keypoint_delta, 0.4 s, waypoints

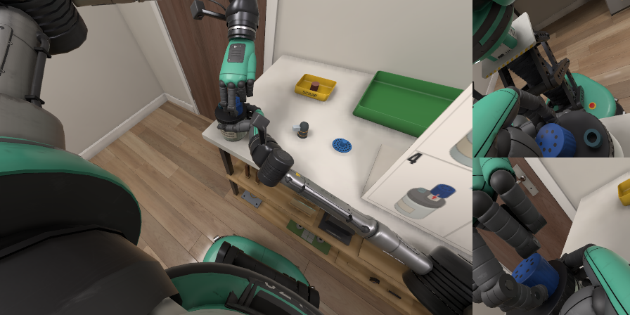R -44 324 352, -79 25 57, 58 0 81, 84, tips 15 -3 124, 21 100 126, 4 92 126, -13 92 121, -28 94 107. L -32 276 343, -1 100 0, 24 0 97, 35, tips 15 -22 124, 24 -71 126, 6 -71 125, -10 -43 56, -22 -42 51. Base. Head 26 46. Camera 394, -8 84 54, 100 10 0

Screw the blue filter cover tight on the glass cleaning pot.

R500500500508500512491501487t503551494i499479503m500487499r500496500l500500501 L500500500486499510514500492t500505500i500495500m499495500r500500500l501501501 B500500500 E499499
